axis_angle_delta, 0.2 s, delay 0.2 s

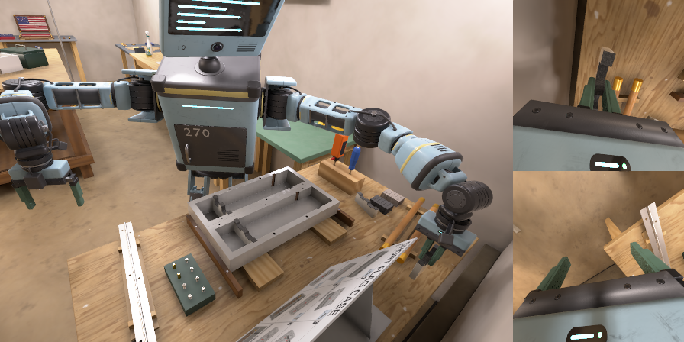R 436 -381 158, 1 0 -100, -17 99 0, 110. L 531 643 100, 2 -1 -100, -81 -59 -1, 14. Base. Camera 982 138 643, -84 4 -54, 1 100 6

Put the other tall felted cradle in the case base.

right position: 0.0 0.0 0.0
left position: -0.1 0.1 3.7; rotation: 0.05 0.95 0.30 0.1; gripper: 0.0
base: 0.0 0.0 0.0
